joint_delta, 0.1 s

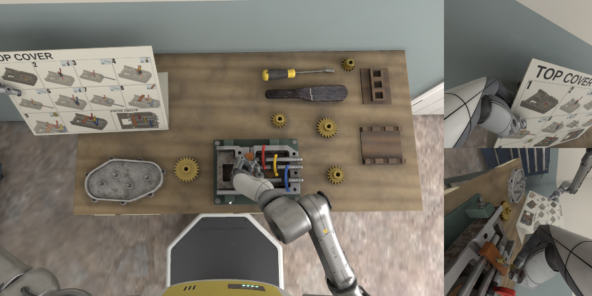R joints -14 17 -21 139 -162 62 112, 404 -74 107, 72 -17 -67, 21 98 -2, 0, tips 17 39 134, 17 62 136, 7 47 75, -11 45 66. L joints 44 68 -43 42 129 -81 4, 602 563 163, -28 -82 -50, -87 0 49, 0, tips 17 -44 134, 25 -56 134, 6 -56 134, -11 -56 131. Torso joints 818. Base. Camera 273 -6 1051, 18 1 -98, -1 -100 -1

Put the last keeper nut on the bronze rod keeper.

R500499499499498499500500t500504499i501494498m500500500r500500500 L500500499501499500502500t501462479i495519490m499517489r500506498 B500500500
